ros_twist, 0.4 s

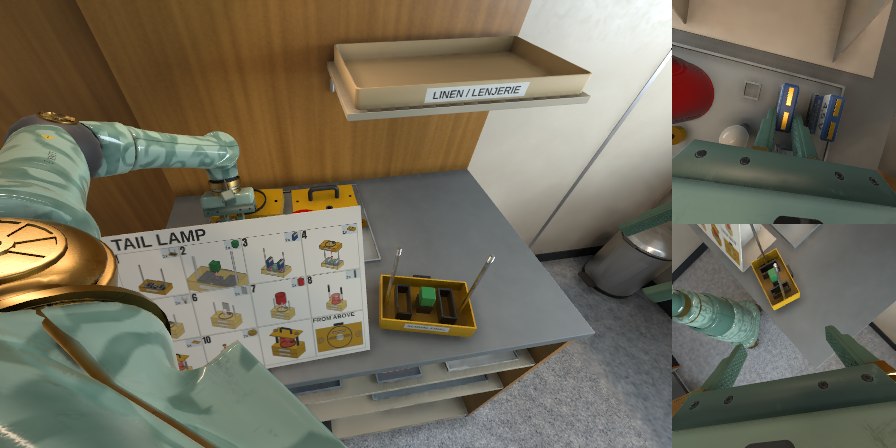R 572 -122 289, -16 47 -87, 95 31 0, 110. L 329 543 66, -24 -27 -93, -75 66 0, 21. Base. Head 39 46. Camera 106 51 618, 54 44 -72, 63 -78 0

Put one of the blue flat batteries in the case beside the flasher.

right_twist: {linear: {x: 0.000, y: 0.000, z: 0.000}, angular: {x: 0.00, y: 0.00, z: 0.00}}
right_gripper: {position: 0.110}
left_twist: {linear: {x: 0.019, y: -0.030, z: 0.119}, angular: {x: 0.01, y: 0.00, z: 0.20}}
left_gripper: {position: 0.000}
cmd_vel: {linear: {x: 0.000, y: 0.000}, angular: {z: 0.000}}
head: {pan: 0.00, tilt: 0.00}
